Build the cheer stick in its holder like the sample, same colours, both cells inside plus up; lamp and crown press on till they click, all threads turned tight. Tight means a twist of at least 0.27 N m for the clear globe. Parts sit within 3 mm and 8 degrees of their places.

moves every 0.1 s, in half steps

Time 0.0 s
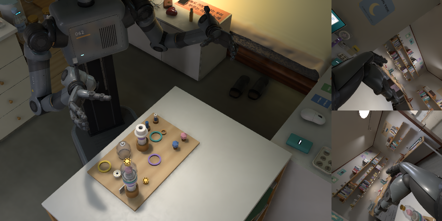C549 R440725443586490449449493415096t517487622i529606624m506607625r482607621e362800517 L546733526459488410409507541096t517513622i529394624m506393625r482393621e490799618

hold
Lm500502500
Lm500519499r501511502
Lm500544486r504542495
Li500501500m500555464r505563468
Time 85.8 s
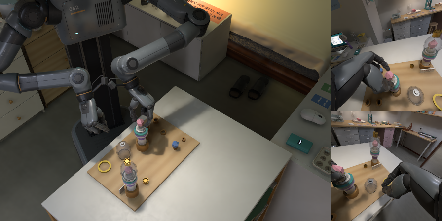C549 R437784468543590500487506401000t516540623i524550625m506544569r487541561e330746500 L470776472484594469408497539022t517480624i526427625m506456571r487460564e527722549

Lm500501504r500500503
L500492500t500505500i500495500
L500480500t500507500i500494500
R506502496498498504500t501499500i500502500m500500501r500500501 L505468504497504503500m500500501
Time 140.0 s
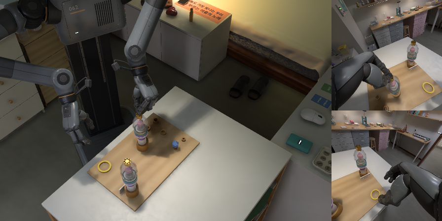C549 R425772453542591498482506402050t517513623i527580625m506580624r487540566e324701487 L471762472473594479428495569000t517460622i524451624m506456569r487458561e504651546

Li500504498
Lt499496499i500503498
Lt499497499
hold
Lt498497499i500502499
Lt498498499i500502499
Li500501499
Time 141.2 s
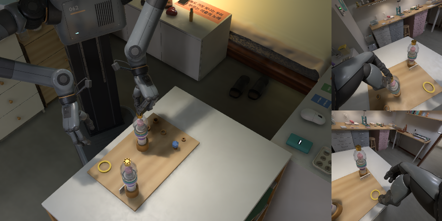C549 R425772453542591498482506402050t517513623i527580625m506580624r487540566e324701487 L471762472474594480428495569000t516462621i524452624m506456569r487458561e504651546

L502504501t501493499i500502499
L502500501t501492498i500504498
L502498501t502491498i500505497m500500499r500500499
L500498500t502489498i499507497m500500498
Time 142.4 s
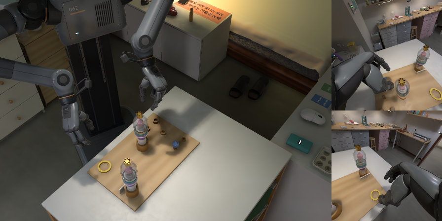C549 R425772453542591498482506402050t517513623i527580625m506580624r487540566e324700487 L482756477474593473419494559026t516483624i526424626m506456573r487460564e515651557

L578518536493472506500e564538550
L558514528496480505500t500501500r500500501e544530540
L540508519497486501500i500500499e533524531
L527506513498492499500t501499500i500501499e525522523
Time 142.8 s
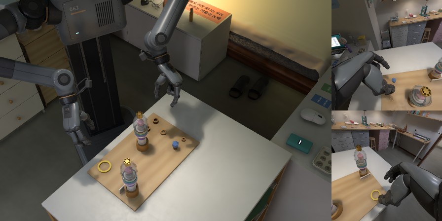C549 R426772453542591498482506402050t517513623i527580625m506580624r487540566e324700487 L496758483476591466411494546033t516487624i527420625m506456575r487460567e526658566

L520506510500494500500e518518518
L515504506
L511502505
hold
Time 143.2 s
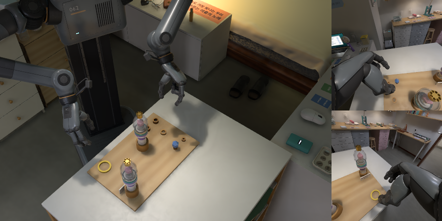C549 R426772453542591498482506402050t517513623i527580625m506580624r487540566e324700487 L499759484477591465410494543032t517487624i526421625m506456575r487460567e528661570

R500500500
hold
hold
hold
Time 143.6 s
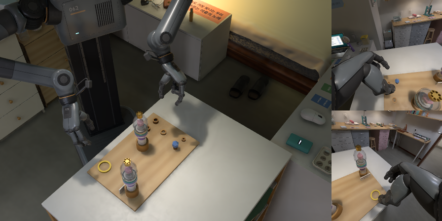C549 R426772452542591498482506402050t517513623i527580625m506580624r487540566e324700487 L499759484477591465410494543032t517487624i526421625m506456575r487460567e528661570

hold
hold
hold
hold
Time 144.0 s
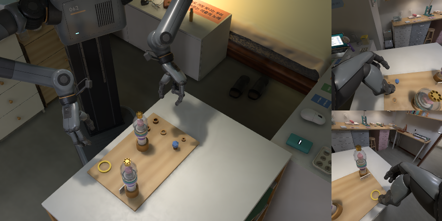C549 R426772452542591498482506402050t517513623i527580625m506580624r487540566e324700487 L499759484477591465410494543032t517487624i526421625m506456575r487460567e528661570

hold
hold
hold
hold
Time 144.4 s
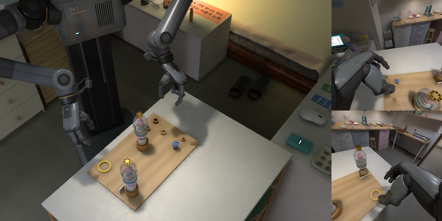C549 R426772452542591498482506402050t517513623i527580625m506580624r487540566e324700487 L499759484477591465410494543032t517487624i526421625m506456575r487460567e528661570

done
